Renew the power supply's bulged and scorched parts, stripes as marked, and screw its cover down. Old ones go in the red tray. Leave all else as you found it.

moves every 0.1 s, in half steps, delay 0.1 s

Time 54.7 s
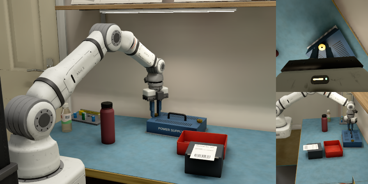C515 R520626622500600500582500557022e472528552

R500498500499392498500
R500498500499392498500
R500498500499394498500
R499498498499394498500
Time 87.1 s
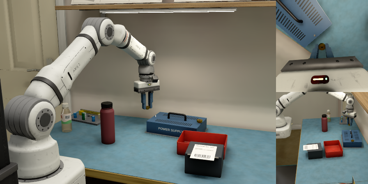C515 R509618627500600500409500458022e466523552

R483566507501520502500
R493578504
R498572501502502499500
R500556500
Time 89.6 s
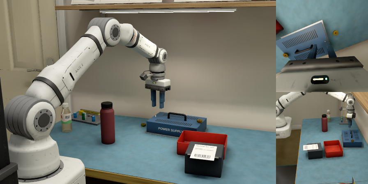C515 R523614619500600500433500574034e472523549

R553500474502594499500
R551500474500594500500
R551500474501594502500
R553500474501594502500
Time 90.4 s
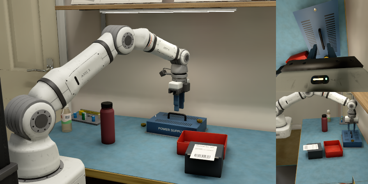C515 R546615608500600500564500577034e483529544

R551500474500594500500
R551500476500594500500
R549498475500592500500
R547498475502586499500
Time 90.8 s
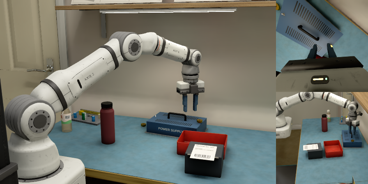C515 R558614603500600500599500516034e490535541

R538500480502570499500
R529502485500554500500
R516510491500534500500
R509516495500516500500
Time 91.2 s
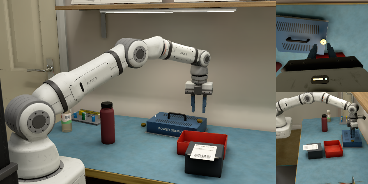C515 R565615599500600500595500468034e494540540

R504510499
hold
R500500500
hold
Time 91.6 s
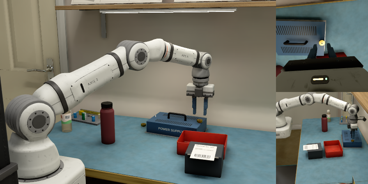C515 R566617598500600500593500464034e495542540

R500500500
R500506500500494500500
R500514500500486500500
R501526502499480498500
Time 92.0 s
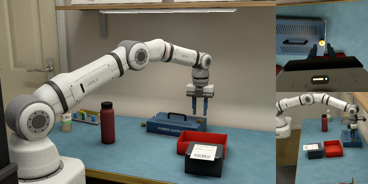C515 R566618598500600500594500467034e495542540

R501534502499478498500
R501532502500484500500
R500526500
hold
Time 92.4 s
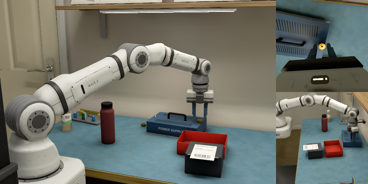C515 R566625599500600500598500480034e496545540

hold
R500498500
R500500500500500500466
hold
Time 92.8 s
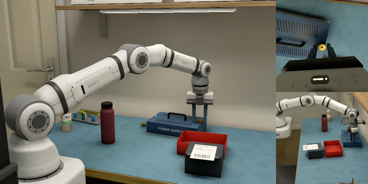C515 R566626599500600500598500480034e496546541

hold
hold
hold
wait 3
R500500500500456500500
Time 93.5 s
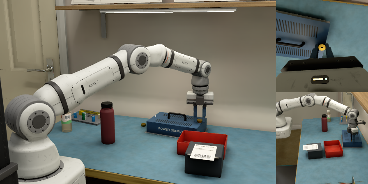C515 R566626599500600500598500480023e496546541

R500498500500410500500
R499498498499392498500
R500498500499390498500
R500498500498390499500
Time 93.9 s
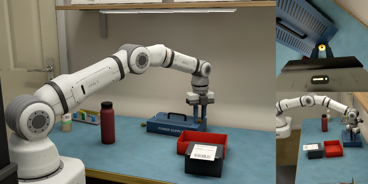C515 R566626599500600500595500532022e496546540

R502498499499392498500
R502498499499392498500
R502498499499390498500
R502498499499390498500
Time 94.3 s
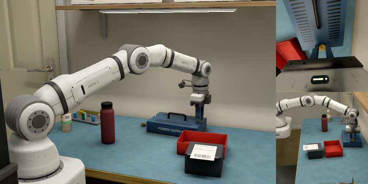C515 R566626599500600500540500591022e496546541

R502498499499392498500
R502498501499392498500
R502498501499392498500
R502498501499390498500
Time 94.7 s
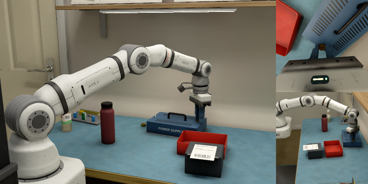C515 R566626598499600500460500592022e496546540

R501498502499390498500
R501498502499392496500
R501498502499392496500
R501498502499390498500
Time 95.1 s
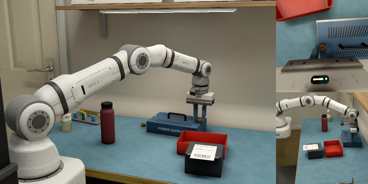C515 R566626598499600500406499534022e496546540

R501498502499390498500
R501498502499392498500
R499498502499392498500
R499498502499390498500
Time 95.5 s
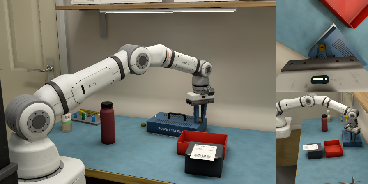C515 R566626598499600500411499454022e496546540

R499498502499390498500
R499498502499392498500
R499498502499392498500
R498498501500390500500
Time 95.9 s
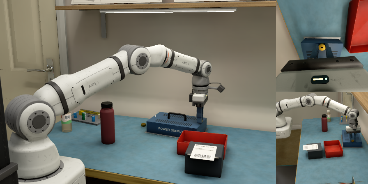C515 R566626599500600500474500404022e496546541

R498498501500398500512
R498498501500436500500
hold
hold
